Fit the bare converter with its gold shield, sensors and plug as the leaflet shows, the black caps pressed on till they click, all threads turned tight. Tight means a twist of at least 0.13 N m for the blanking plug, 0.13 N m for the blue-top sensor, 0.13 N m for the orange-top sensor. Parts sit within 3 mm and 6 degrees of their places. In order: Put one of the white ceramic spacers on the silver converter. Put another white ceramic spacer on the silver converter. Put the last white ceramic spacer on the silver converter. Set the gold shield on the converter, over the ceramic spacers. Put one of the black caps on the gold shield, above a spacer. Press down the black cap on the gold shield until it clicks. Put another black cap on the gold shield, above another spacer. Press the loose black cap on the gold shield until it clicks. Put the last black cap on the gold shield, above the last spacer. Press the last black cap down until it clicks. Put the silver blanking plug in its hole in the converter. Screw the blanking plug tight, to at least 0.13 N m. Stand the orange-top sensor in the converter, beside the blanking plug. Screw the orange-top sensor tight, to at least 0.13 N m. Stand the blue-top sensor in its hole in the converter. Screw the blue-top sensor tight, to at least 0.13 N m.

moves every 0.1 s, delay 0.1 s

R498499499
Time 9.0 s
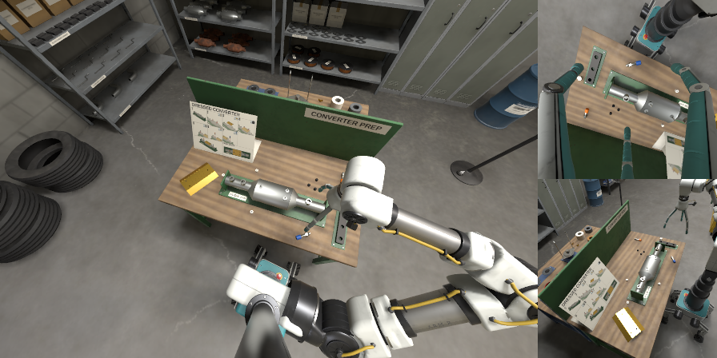C562 R557662300500600500409500542175t500404700i583548700m417548700e627605245

Rt500506500i495497500m505497500
R498500499t500512500i490494500m510494500
R499501500t500511500i490494500m510494500
Rt500511500i491495500m509495500
Rt500511500i490495500m510495500
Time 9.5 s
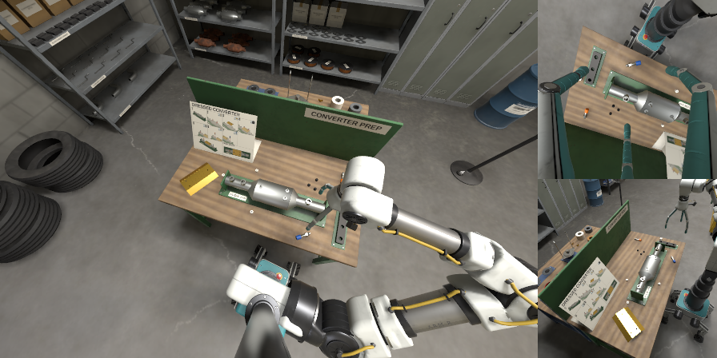C562 R557662300500600500409500542156t500416700i573542700m427542700e627605245

R498499499t500511500i491495500m509495500
Rt500511500i491495500m509495500
Rt500511500i491494500m509494500
Rt500511500i491494500m509494500
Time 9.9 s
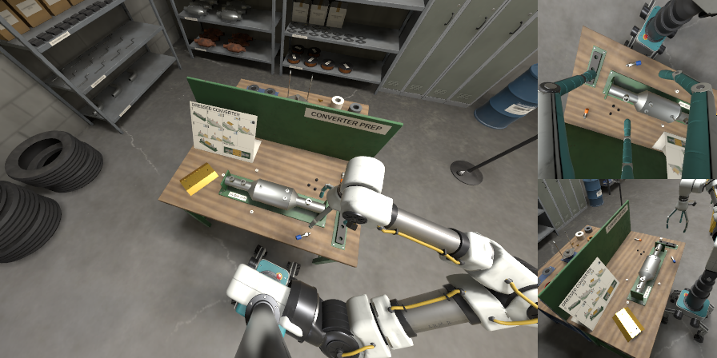C562 R557663300500600500409500542128t500430700i561536700m439536700e627606245

Rt500511500i490494500m510494500
R497499499t500511500i490495500m510495500
R497498499t500511500i490495500m510495500
Rt500512500i490494500m510494500
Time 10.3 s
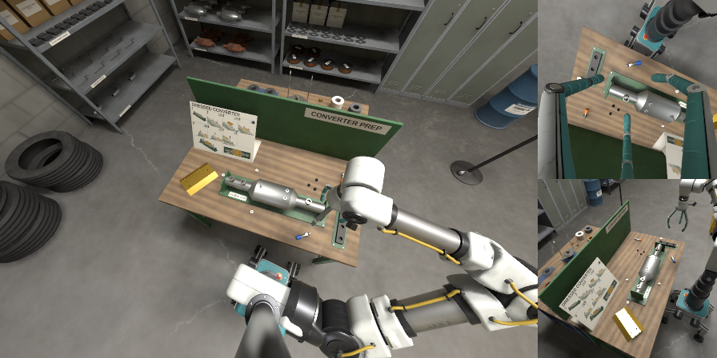C562 R557663300500600500409500542098t500446700i548528700m452528700e627605245

Rt500512500i490494500m510494500
Rt500512500i490494500m510494500
Rt500512500i489494500m511494500
Rt500513500i489494500m511494500
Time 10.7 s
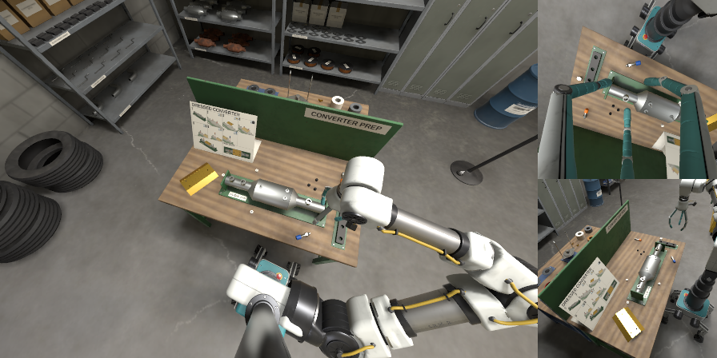C562 R557662300500600500409500542067t500462700i535520700m465520700e627605245

Rt500513500i489494500m511494500
Rt500506500i489493500m511493500
Rt500505500i495497500m505497500 B500501500
Rt500502499i498499499m502499499 B498506500
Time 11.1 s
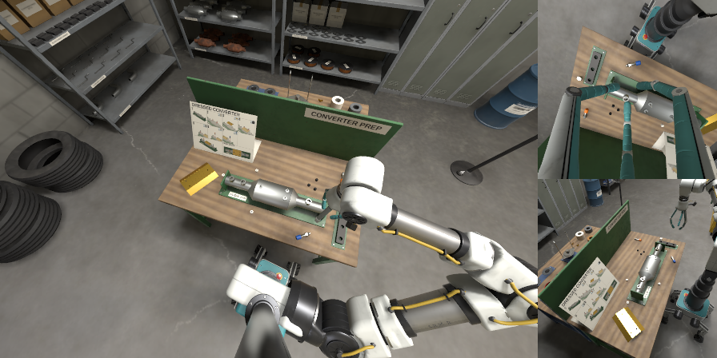C562 R557662300500600500409500542035t500477700i521512700m479512700e627605245

Rt500509498i491495497m509495497 B495514500
Rt500501500i498499500m502499500 B492523500
B489532500
B486539500
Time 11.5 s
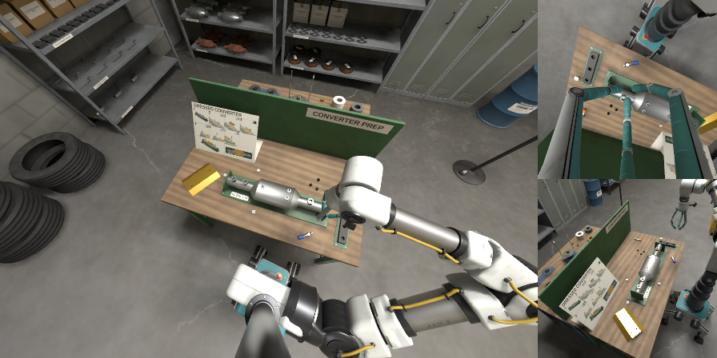C562 R555663301499600500409499542020t500484699i514508698m486508698e623605247

B483546500
B482551501
B480555501
B479559500
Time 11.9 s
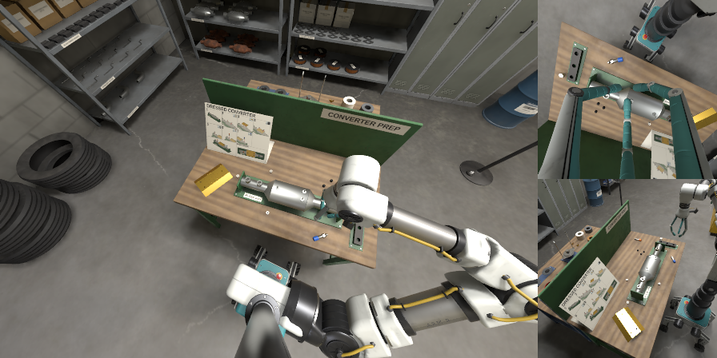C562 R554662301500600500409500542026t500481700i517510699m483510699e624604248

B478562500
B477564500
B477564500
B477563500
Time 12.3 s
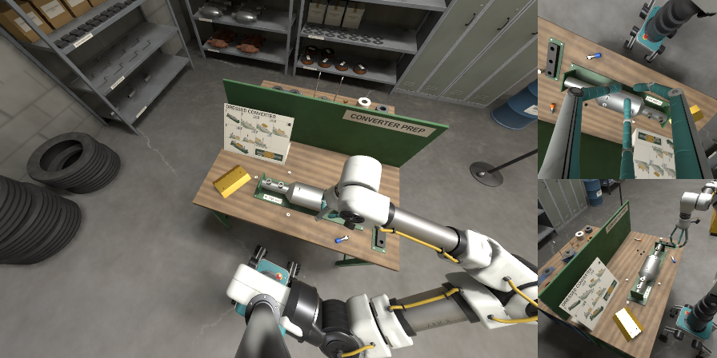C562 R556662300500600500409500542026t500481700i517510699m483510699e625605246

B478561501
B479557501
B481553500
B483548500
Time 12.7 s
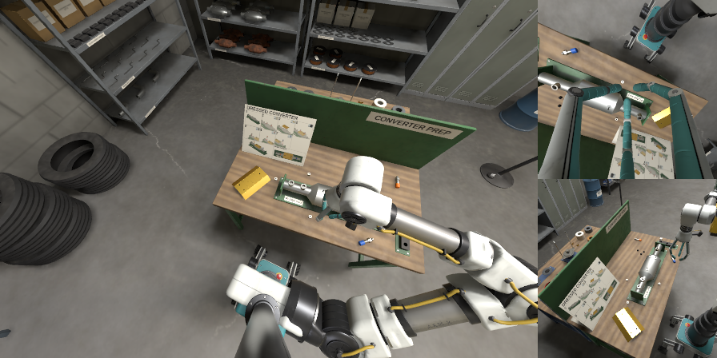C562 R557662300500600500409500542026t500481700i517510699m483510699e628605245

B485542500
B488534500
B491526500
B494518500
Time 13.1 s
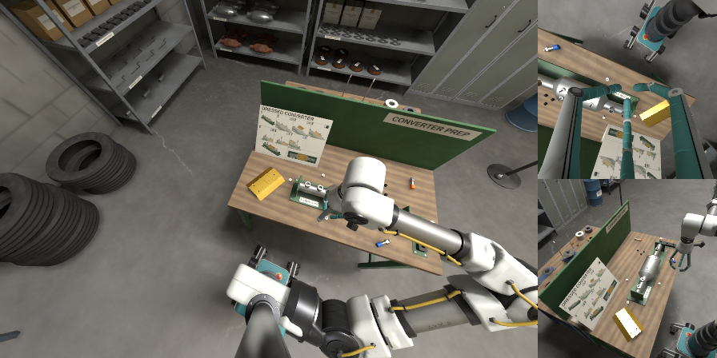C562 R558662299500600500409500542026t500481700i517510699m483510699e630606244

B497509500
hold
hold
hold
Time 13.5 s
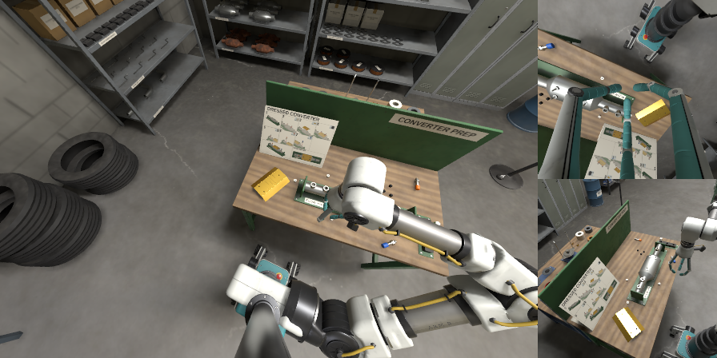C562 R559662299500600500409500542026t500481700i517510699m483510699e630606243

hold
R495500502501501501500
R493502506501502503500
R493504509502503505500
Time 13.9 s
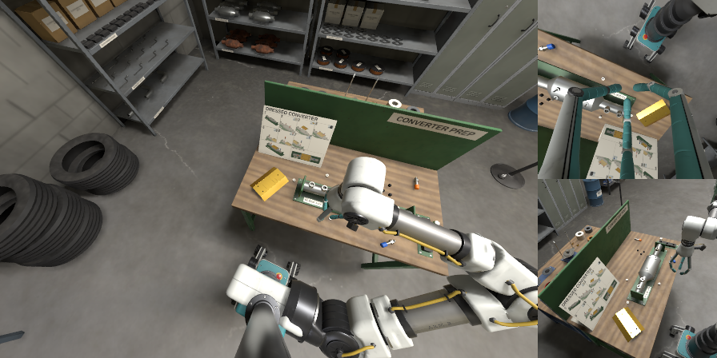C562 R557663300499600500409499542026t500481700i517510699m483510699e627606244

R493505511502503507500
R492507514503505509500
R491508518504506511500e512521499
R491509521505508513500e514526499
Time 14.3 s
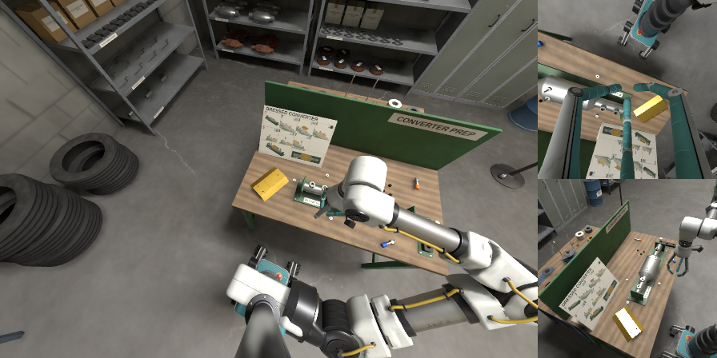C562 R555664303492600502411492546026t500481700i517510699m483510699e629608245

R490510524505509514500
R491511527506510516500
R491511531506511518500
R492511533507512520500e517536492
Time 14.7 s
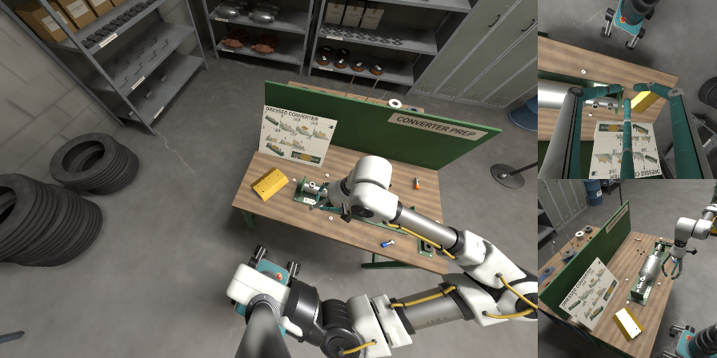C562 R551668312478597509419476553026t500481700i517510699m483510699e633616245

R494510536508514521500e517540491
R497510538508515522500e517541488
R500509540508517523500e516541485
R504509541508518524500e515542483
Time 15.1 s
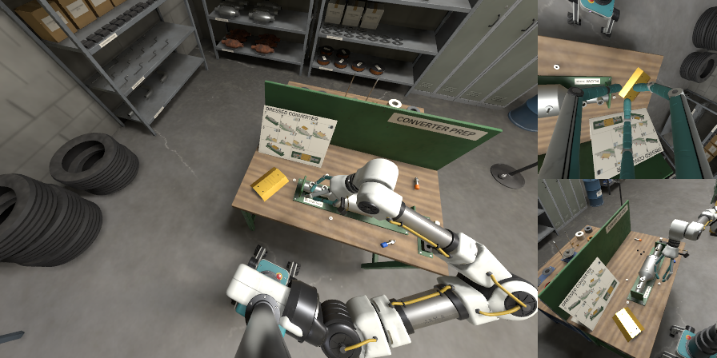C562 R548671324459588521435455561026t500481700i517510699m483510700e638627243

R509509542509519524500e515544479
R515509542509520525500e513544475
R521509540510521525500e511545472
R528509538510521524500e510543468
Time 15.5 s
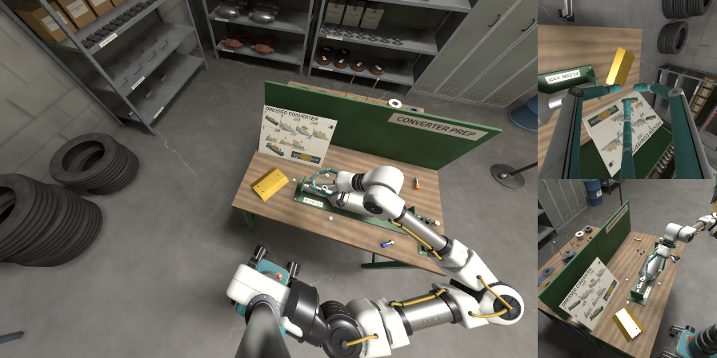C562 R550673339443572539464435567026t500481700i517510699m483510700e642640238

R533511534510521524500e508541465
R539513530510522523500e506538461
R544514525511522523500e503535460
R548514517512521522500e501531456
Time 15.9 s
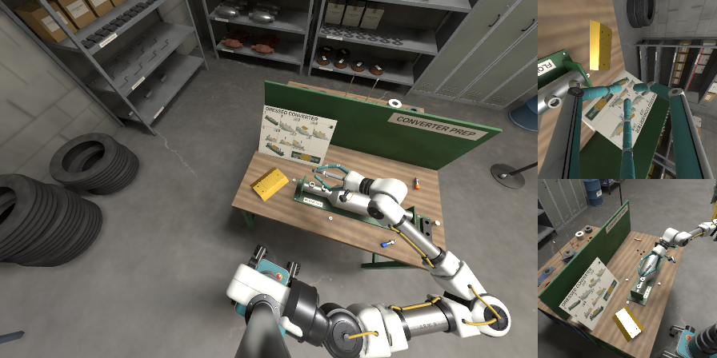C562 R560675353438550560499423564026t500481700i517510700m483510700e645654228

R551515510512520520500e500526453
R552514503512519520500e498521453
R546509500513517522500
R531497499514513526500
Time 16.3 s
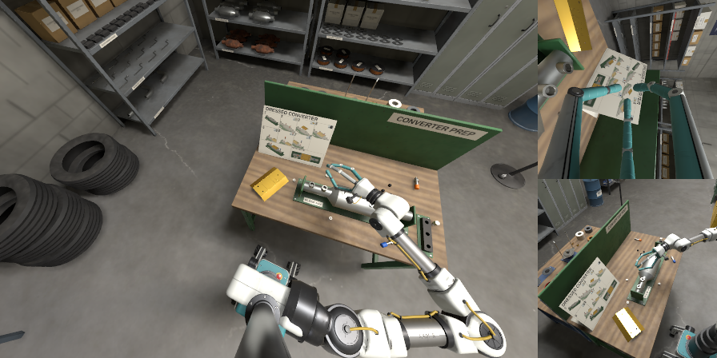C562 R577679359445527579532419550026t500481700i517510700m483510700e645663214

R510482501515506531500
R487468500515497535500e499514505
R465455493517487534500e499515519
R449444482522478525500
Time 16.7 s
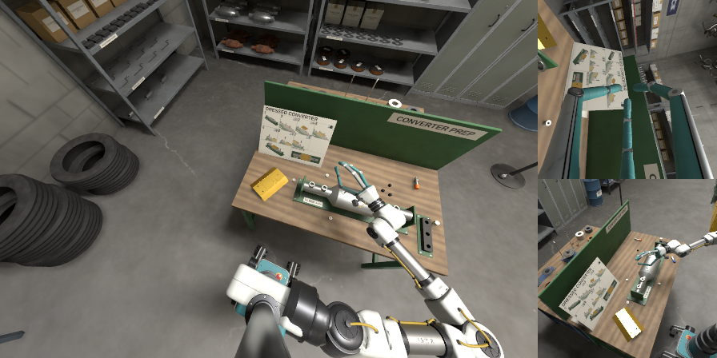C562 R585673360450496586561428533026t500481700i517510700m483510700e644667209

R441434470529474509500
R439432460536475492500
R439438453542477478500
R439451447546480471500
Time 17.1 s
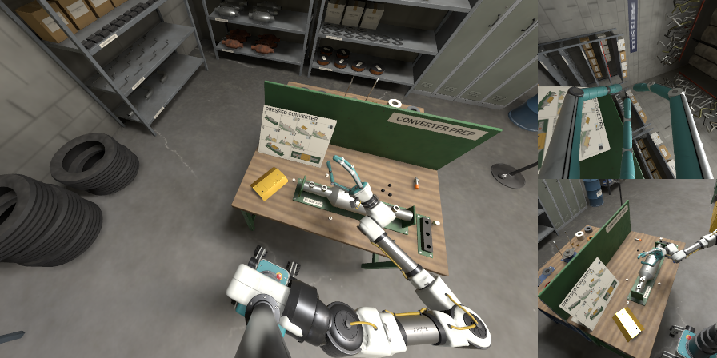C562 R568652352433465565565430529026t500481700i517510700m483510700e644670217

R440468444547481467500
R444485443545480466500e501481523
R449502444543480464500
R456518447540479464500
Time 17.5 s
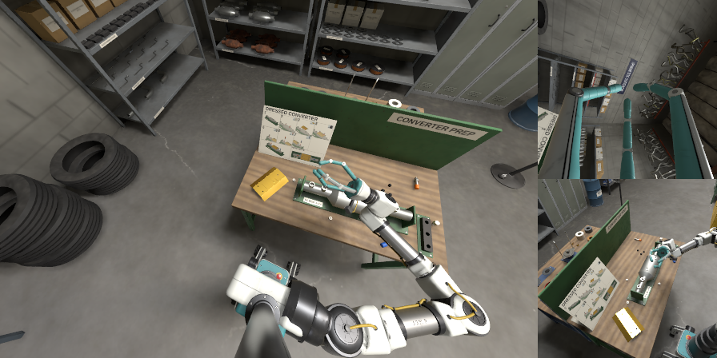C562 R547639332410468530533405497026t500481700i517510700m483510700e644666225

R465531451538479463500
R476542458534479463500
R487550466531480462500
R498555474528481462500
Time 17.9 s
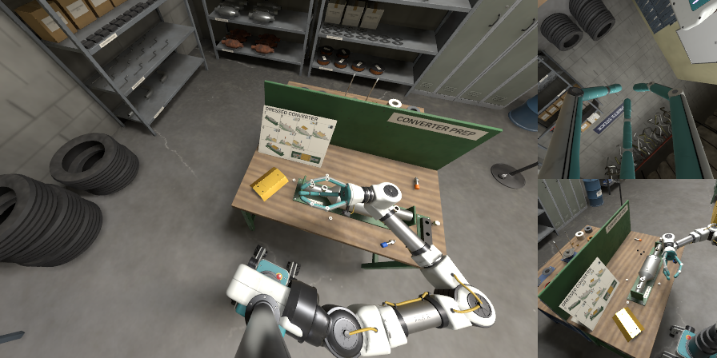C562 R534649313400501501498409459026t500481700i517510700m483510700e644659232

R509556482525482462500
R519555489523483462500
R527552496520484462500
R534548502517486463500
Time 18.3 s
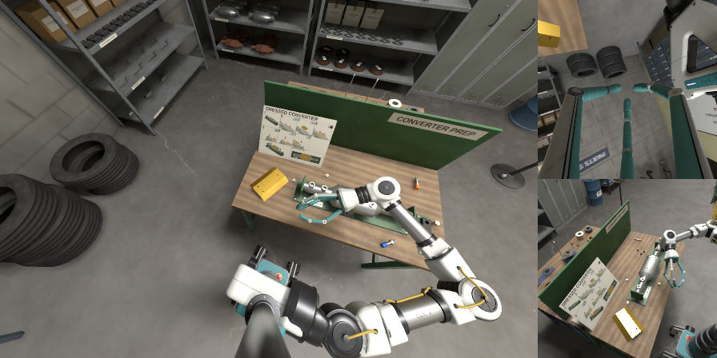C562 R536670305411544488475431432026t500481700i517510700m483510700e643652237

R540542507515488464500
R545535510513490466500
R547528512512492468500
R548522514510493469500
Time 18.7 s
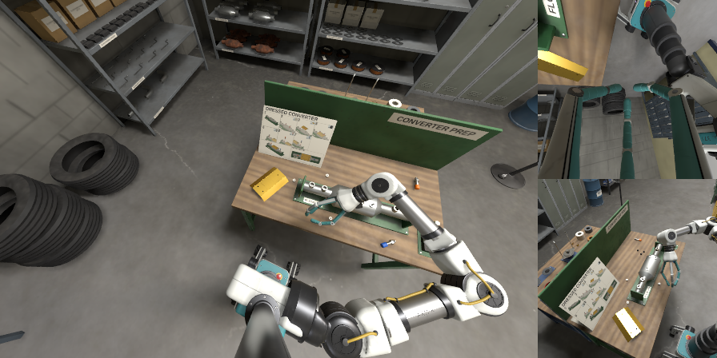C562 R551687306438577487464457417026t500481700i517510700m483510700e642645241

R547516515509494471500
R546510515507496473500
R543505514506497476500
R539502512505498478500
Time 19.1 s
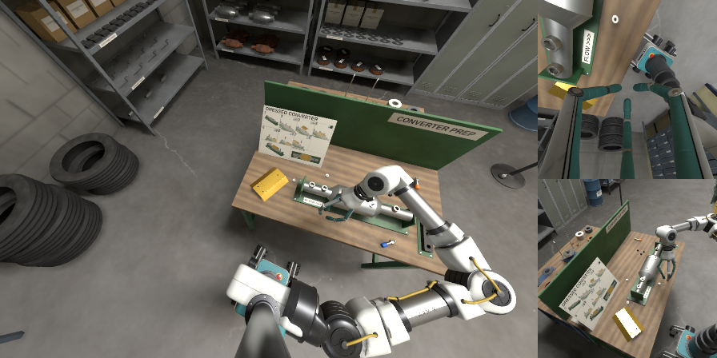C562 R569695311467594493459479411026t500481700i517510700m483510700e640639243

R535499511505498481500
R530497510504499484500
R525496508503499486500
R520496506502500489500
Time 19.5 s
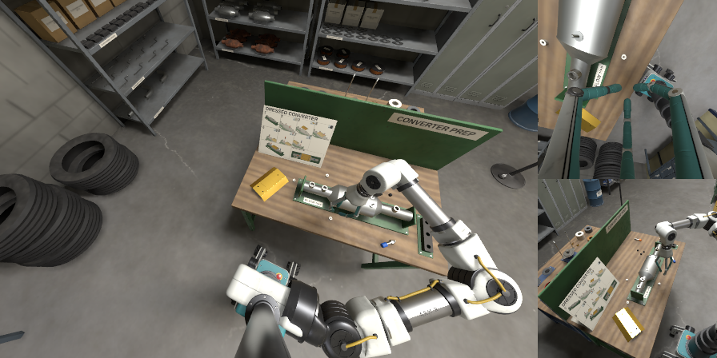C562 R583696316488599498458493409026t500481700i517510700m483510700e639635244

R514497505502500492500
R509497503502500495500
R504498501501500497500
hold
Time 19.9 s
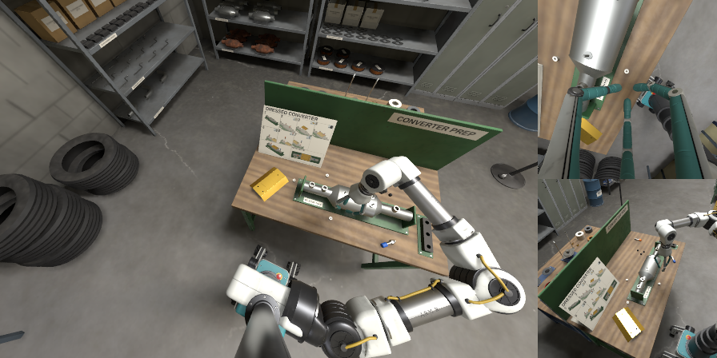C562 R589695318498600500458499409026t500481700i517510700m483510700e639633244

hold
hold
R498490500500498500500
R498485500500495500500
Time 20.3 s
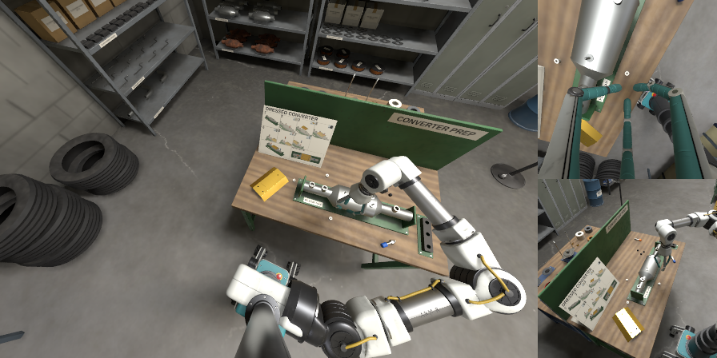C562 R590695318500600500458500409026t500481700i517510700m483510700e639633244

R498496500500489500500
R499515499500483500500
R499533499500479500500
R499542499500477500500
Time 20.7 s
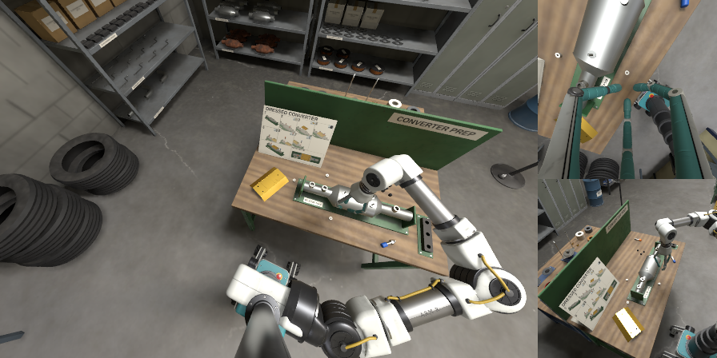C562 R590694318500600500467500405026t500481700i517510700m483510700e639633245

R498545499500477500500
R498546499500476500500
R498547499500476500500
R499547500501476500500
